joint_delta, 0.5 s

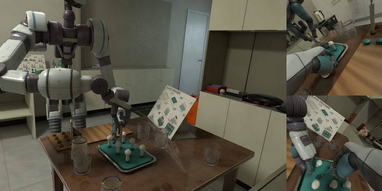R joints 75 27 -81 102 66 -52 -4, 593 132 154, 1 2 -100, 25 97 2, 0, tips 22 44 153, 25 72 154, 9 55 79. L joints -2 19 -7 125 22 -68 -7, 462 175 25, 3 -2 -100, -91 41 -3, 0, tips 45 -95 117, 40 -136 150, 8 -50 80. Torso joints 536. Base. Camera 1494 -330 572, -81 53 -24, 53 85 7

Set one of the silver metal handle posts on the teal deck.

R496498499494498505495500t500510497i502491497m500500500 L514499489489487469505500t500500500i500506502m500500500 B500500500
